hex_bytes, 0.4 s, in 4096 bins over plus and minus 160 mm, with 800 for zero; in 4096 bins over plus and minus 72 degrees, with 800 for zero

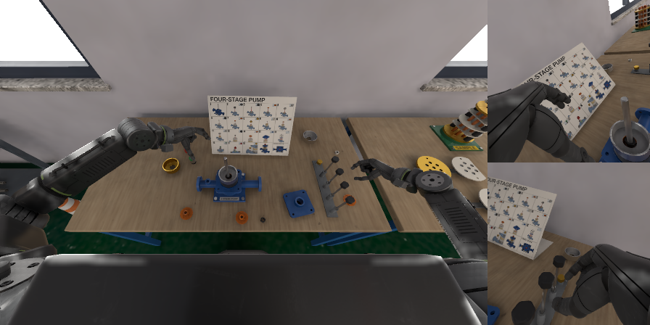R 432 549 305, -50 86 11, 0 -13 99, 18, tips 13 18 105, 13 61 106, 6 37 62, -9 34 56, -18 33 50. L -157 460 361, 38 93 -4, -47 15 -87, 80, tips 12 7 104, 20 -85 105, 6 -86 106, -9 -35 54, -18 -33 47. Base. Head 0 57. Camera 1538, 0 84 54, 100 0 0

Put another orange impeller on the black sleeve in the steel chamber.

45F6429738607FF83BC758008008008008008008008008008008008008008008005FA80D3C494E8256CA00080080080080080080080080080080180C8067FC80280F800800800800800
